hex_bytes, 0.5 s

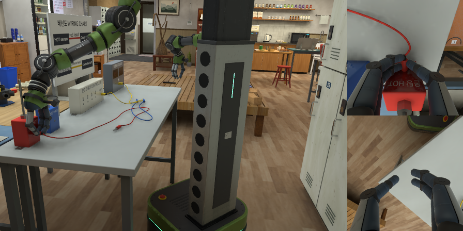R 43 328 1893, 0 100 0, -66 0 -75, 25, tips 0 -22 146, 12 20 147, -12 20 147. L -477 382 952, -2 100 0, -23 0 -97, 5, tips 0 11 144, 12 -11 146, -12 -12 147. Base. Camera 437, 1 31 95, 100 -3 0

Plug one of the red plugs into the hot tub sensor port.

7F7802804800800800CE18008008008008008008008008008107FA7FF800800800FFF8008008008008008008008008008038047FD
